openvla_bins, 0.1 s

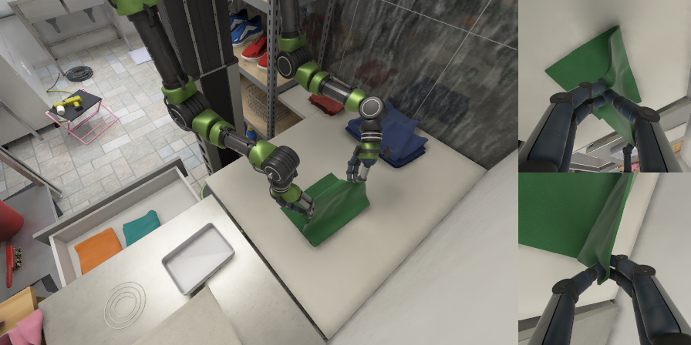R 153 127 777, 65 60 47, 68 -19 -70, 0, tips 0 -5 146, 12 5 147, -12 6 147. L 329 21 843, -12 74 66, 5 67 -74, 0, tips 0 7 145, 12 -7 146, -12 -5 146. Base. Camera 1710, -2 -57 -82

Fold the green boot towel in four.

125 126 135 128 128 128 0 128 128 128 128 128 128 128 128 128 125 126 134 128 130 128 0 128 128 128 128 128 128 128 128 128 128 128 128
